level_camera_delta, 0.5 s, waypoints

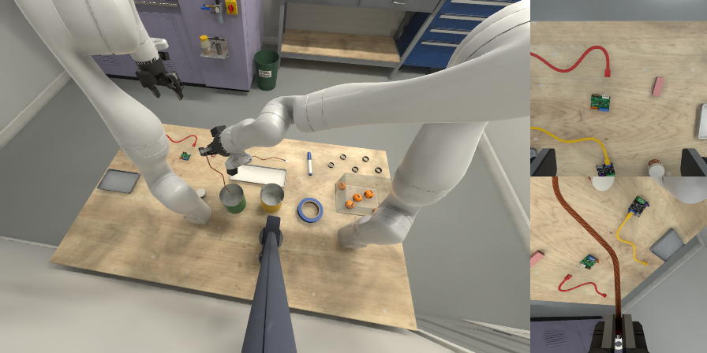R -194 505 344, -69 69 22, -66 -46 -60, 5. L -368 468 577, 0 100 0, 99 0 -15, 85. Camera 1605, 0 90 44, 100 0 0

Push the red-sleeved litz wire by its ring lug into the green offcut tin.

R521582478502501502495
